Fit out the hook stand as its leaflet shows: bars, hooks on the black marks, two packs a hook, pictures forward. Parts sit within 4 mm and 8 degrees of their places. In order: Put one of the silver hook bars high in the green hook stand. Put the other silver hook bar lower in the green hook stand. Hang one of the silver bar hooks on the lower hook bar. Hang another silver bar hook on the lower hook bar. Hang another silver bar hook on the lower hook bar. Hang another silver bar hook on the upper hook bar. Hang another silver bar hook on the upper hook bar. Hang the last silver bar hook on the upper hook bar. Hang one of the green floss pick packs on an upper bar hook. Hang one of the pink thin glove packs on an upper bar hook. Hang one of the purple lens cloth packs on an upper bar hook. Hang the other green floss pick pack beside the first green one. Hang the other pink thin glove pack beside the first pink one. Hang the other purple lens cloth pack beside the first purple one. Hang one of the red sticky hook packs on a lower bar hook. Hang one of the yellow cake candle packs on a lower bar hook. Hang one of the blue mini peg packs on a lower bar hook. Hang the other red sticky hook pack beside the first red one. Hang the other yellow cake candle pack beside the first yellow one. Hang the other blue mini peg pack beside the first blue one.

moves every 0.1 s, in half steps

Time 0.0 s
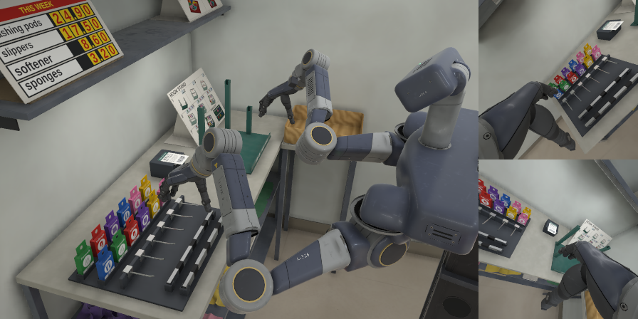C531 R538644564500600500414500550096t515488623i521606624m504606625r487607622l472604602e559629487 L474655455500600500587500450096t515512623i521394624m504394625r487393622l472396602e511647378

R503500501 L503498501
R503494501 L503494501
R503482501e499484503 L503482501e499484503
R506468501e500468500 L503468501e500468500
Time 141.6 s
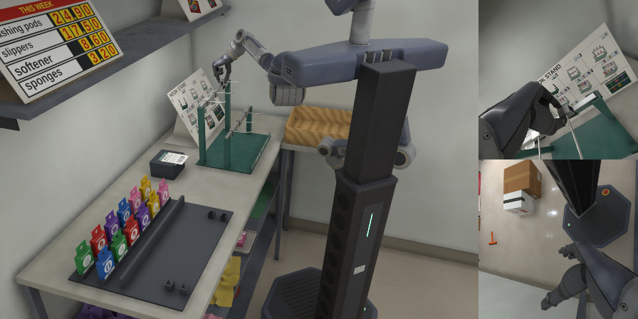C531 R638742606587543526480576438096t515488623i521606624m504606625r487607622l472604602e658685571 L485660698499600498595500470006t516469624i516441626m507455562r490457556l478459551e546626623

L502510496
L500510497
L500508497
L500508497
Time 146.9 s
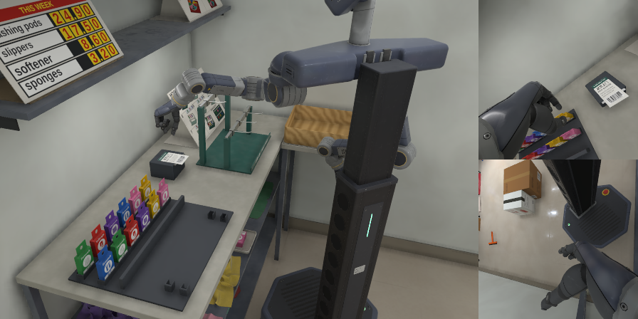C531 R638742606587543526480576438096t515488623i521606624m504606625r487607622l472604602e658685571 L440668576499600499595500470006t515469624i515438626m506456574r490459566l478461560e518639614

L478532401e428512461
L479532403501498502500e429512455
L481532402e431512448
L478532401500498503500e434512443
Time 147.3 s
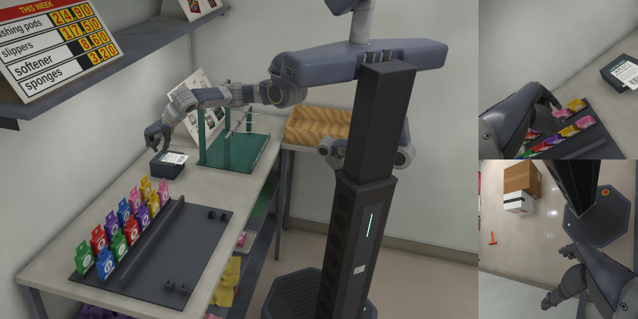C531 R638742606587543526480576438096t515488623i521606624m504606625r487607622l472604602e658685571 L435675554499600499596501471006t515469624i515438626m506456574r490459566l478461560e501641604

L478532401501496504500e439512439
L478532401501496504500e442510434
L476530403501496504500e447508430
L476530403501496504500e451508426
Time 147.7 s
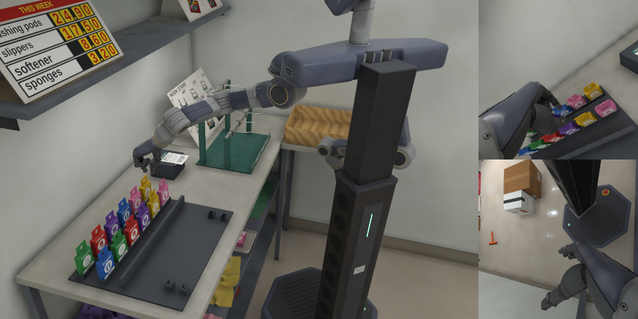C531 R638742606587543526480576438096t515488623i521606624m504606625r487607622l472604602e658685571 L429683532496600500596503473006t515469624i515438626m506456574r490459566l478461560e488644589

L476530403501496504500e456506422
L473528402502494506500e461504418
L473528402e465502414
L473528402501496504500e471500412
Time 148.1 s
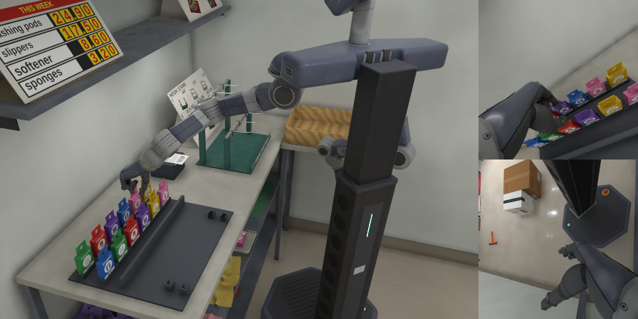C531 R638742606587543526480576438096t515488623i521606624m504606625r487607622l472604602e658685571 L423689513494600501597506476006t515469624i515438626m506456574r490459566l478461560e479644570

L471526402502494506500e477496410
L470524405502494506500e483496405
L471522409499496506500e490494410
L473520418499496506500
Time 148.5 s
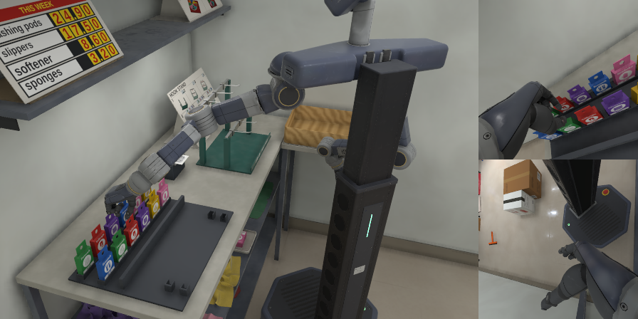C531 R638742606587543526480576438096t515488623i521606624m504606625r487607622l472604602e658685571 L415696489491600503597510480006t515469624i515438626m506456574r490459566l478461560e475643549

L479516437
L485512457500498503500
L492506478
hold
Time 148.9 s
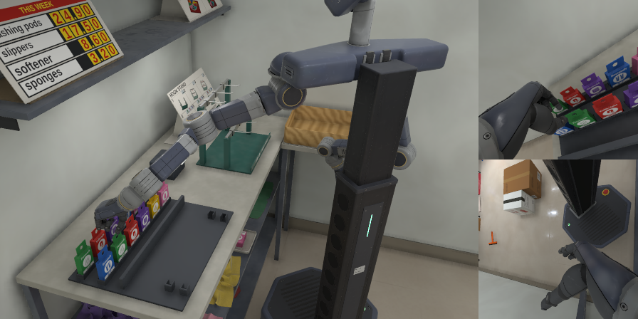C531 R638742606587543526480576438096t515488623i521606624m504606625r487607622l472604602e658685571 L412699479489599503598511481006t515469624i515438626m506456574r490459566l478461560e475642537

hold
hold
hold
hold
L503498500
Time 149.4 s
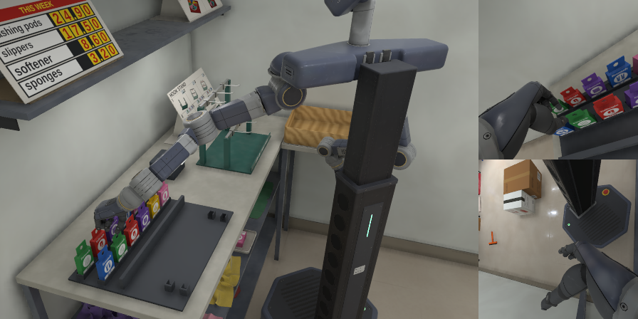C531 R638742606587543526480576438096t515488623i521606624m504606625r487607622l472604602e658685571 L411699479489599503598512482006t515469624i515438626m506456574r490459566l478461560e475643537

L503498503
hold
hold
hold
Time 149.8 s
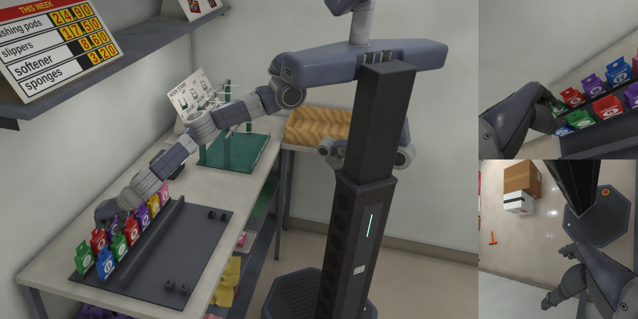C531 R638742606587543526480576438096t515488623i521606624m504606625r487607622l472604602e658685571 L411699479489599502598512482006t515469624i515438626m506456574r490459566l478461560e475643537

L503512500
L503526500
L503530497
L502526499
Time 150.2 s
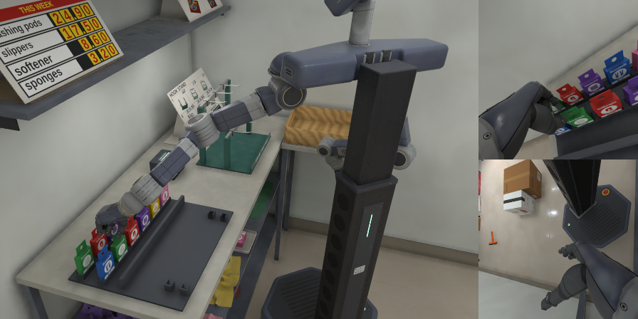C531 R638742606587543526480576438096t515488623i521606624m504606625r487607622l472604602e658685571 L411704479489599503598511482006t515469624i515438626m506456574r490459566l478461560e476645536

L503516500
hold
hold
Lt500495500i501505500
Lt500494500
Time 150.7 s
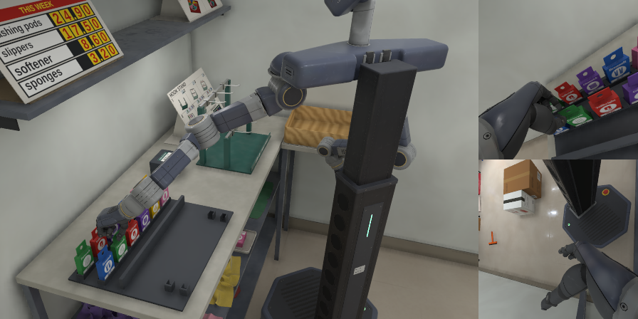C531 R638742606587543526480576438096t515488623i521606624m504606625r487607622l472604602e658685571 L412706479489599503598512482005t515468625i515439626m506456574r490459566l478461560e477646536

Lt500494500i501506500
Lt500495500i500506500
Lt500495500i500506500
Lt500495500
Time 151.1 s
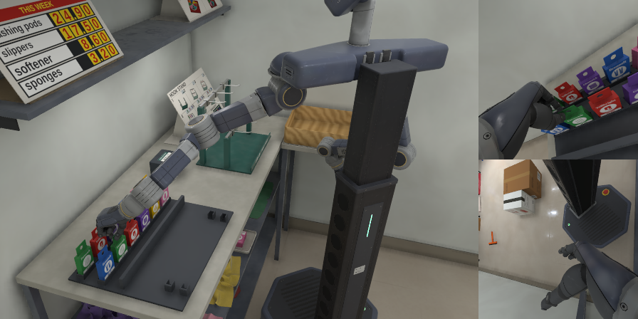C531 R638742606587543526480576438096t515488623i521606624m504606625r487607622l472604602e658685571 L412706479489599503598512482000t515461625i516446626m506457574r490459566l478461560e477646536

Lt500497499i501505499r500500499
Lt501493497i502509497m500500498r500500497l501500498
Lt501492496i502510496m500500497
Lt501489497m500500497r500500497l501500497
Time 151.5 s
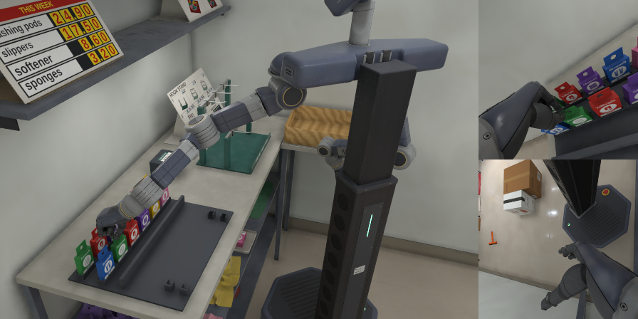C531 R638742606587543526480576438096t515488623i521606624m504606625r487607622l472604602e658685571 L412706479489599502598512482000t515460624i517448626m506456572r490459564l479461558e477646536

Lt501489497i501509497m500500497r500500497
L503496500m500500497r500500497l501500497
L503480500t501491497i501511496m500500497r500500497
L500460500
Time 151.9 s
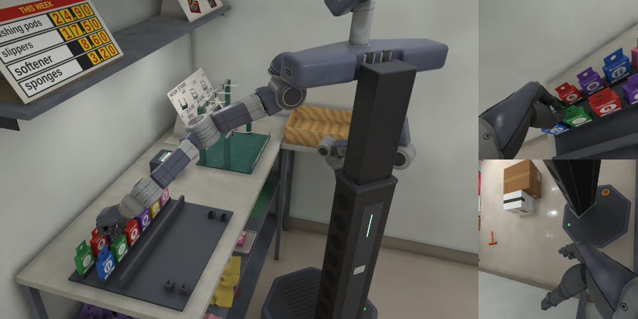C531 R638742606587543526480576438096t515488623i521606624m504606625r487607622l472604602e658685571 L412705479489599503598512482000t515459624i516447626m506456569r490460561l479461555e476645536

L500440500m500500497r500499497l500500498e488470510
L503422500
L502406499i502510497m501500497r500499497l500500498
L501398502
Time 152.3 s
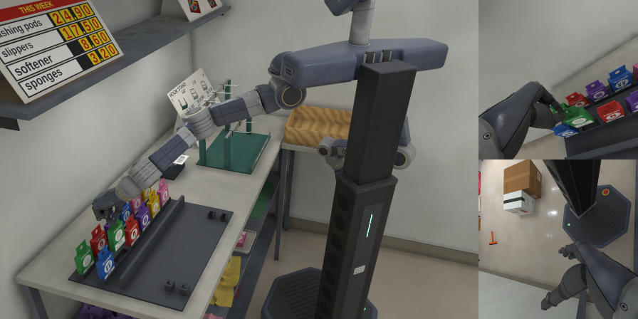C531 R638742606587543526480576438096t515488623i521606624m504606625r487607622l472604602e658685571 L411689479488599502598512482000t515459625i516447626m506456566r490459558l479461553e473638539

L505400509m500499498r499499498l500499499e485456513
L509408521e486458524
L526428544e491476549
L543450563m500499499r500499499l500499499e496492571
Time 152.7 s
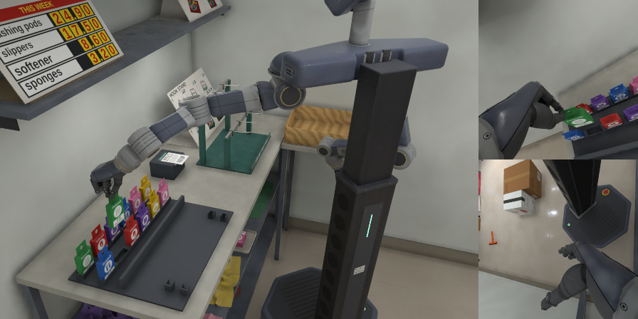C531 R638742606587543526480576438096t515488623i521606624m504606625r487607622l472604602e658685571 L414669484488599502598512482000t515460625i517448626m506455564r490458556l479460552e471630545

L553470579
L558482585
L560490588502500499500
L563494588e525514586
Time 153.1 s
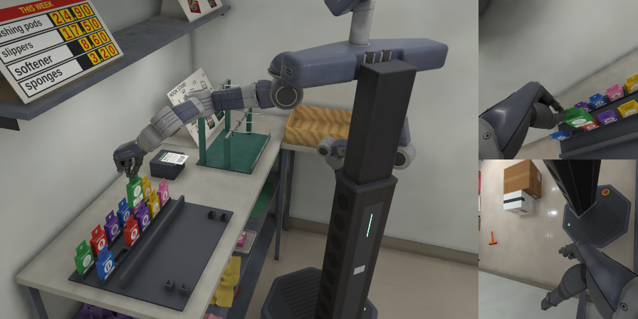C531 R638742606587543526480576438096t515488623i521606624m504606625r487607622l472604602e658685571 L426664503488599502598512482000t515460625i517448626m506455563r490457556l478459551e473633565

L563494588e532512588
L560496588e538514583
L560498588t503490497l500499500e546516587
L560498588e554516583
